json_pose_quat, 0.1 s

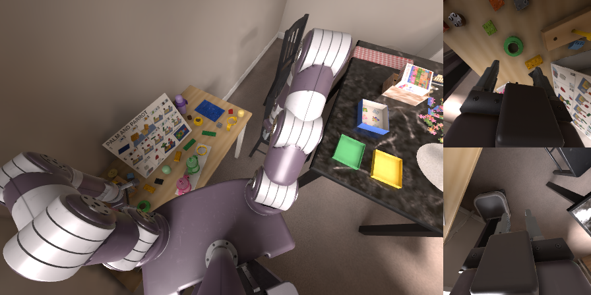R 334 -386 248, 1 0 -100, 0 -100 0, 35. L 266 339 148, 0 -2 -100, 100 6 0, 74. Base. Camera 3 -21 936, 44 -15 -89, -32 -95 0
{"right": {"position": [0.334, -0.386, 0.248], "rotation": [0.001, 1.000, 0.000, 0.003], "gripper": 0.035}, "left": {"position": [0.266, 0.339, 0.148], "rotation": [0.009, 0.686, 0.727, -0.008], "gripper": 0.074}, "base": [0.000, 0.000, 0.000]}

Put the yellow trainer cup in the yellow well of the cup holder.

{"right": {"rotation": [0.002, 1.000, 0.000, 0.004]}, "left": {"position": [0.256, 0.405, 0.147], "rotation": [0.001, 0.627, 0.779, -0.001]}}
